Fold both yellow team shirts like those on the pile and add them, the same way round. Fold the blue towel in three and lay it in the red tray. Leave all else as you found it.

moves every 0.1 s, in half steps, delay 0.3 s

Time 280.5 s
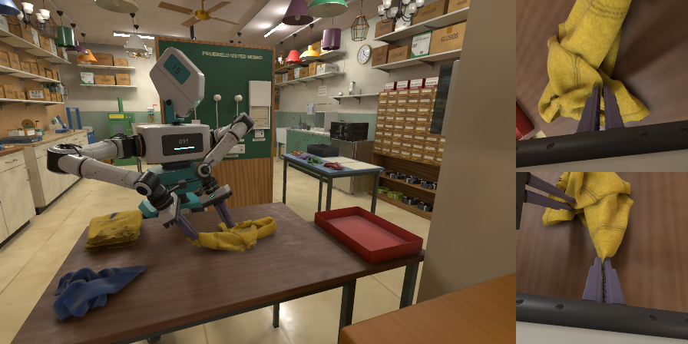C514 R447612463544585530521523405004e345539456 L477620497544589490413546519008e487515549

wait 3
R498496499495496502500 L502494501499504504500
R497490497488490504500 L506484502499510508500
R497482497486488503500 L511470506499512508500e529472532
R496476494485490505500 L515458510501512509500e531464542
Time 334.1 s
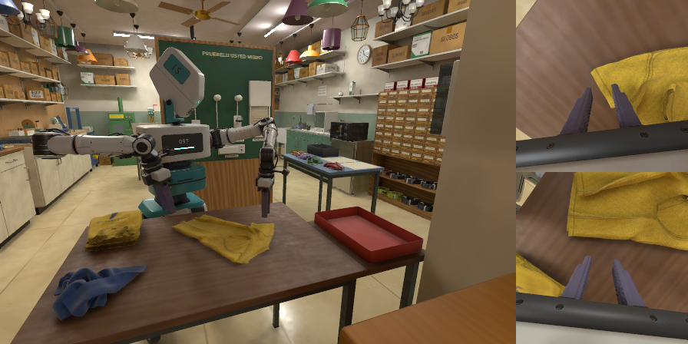C514 R420592478518597519574499433040e333528459 L514612514499600501477501403037e517521584

L504500500498496499500
L500500500
hold
hold
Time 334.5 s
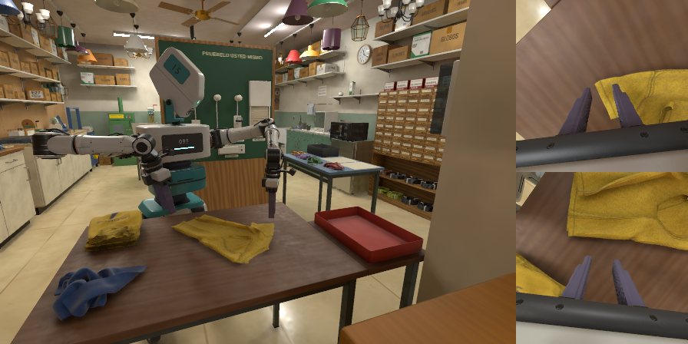C514 R420592478518597519574499433040e333528459 L520612513499600500485500401040e517522585

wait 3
L498500499
hold
L498500499
hold
hold
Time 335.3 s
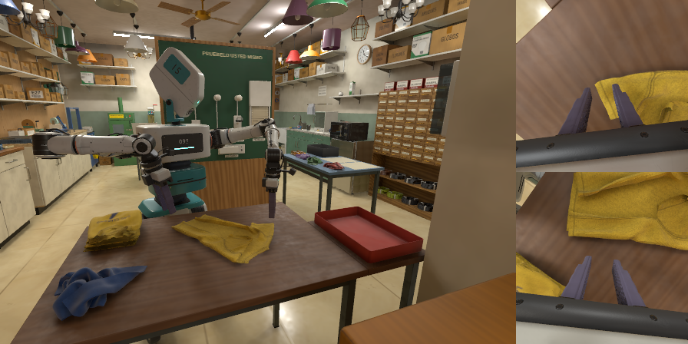C514 R420592478518597519574499433040e333528459 L520612513500600500486500401040e518522585

L498506499500494500500
L496516500500488500500
L492528504500486500500
L490536505500486500500e499506491
L490540505500486500500
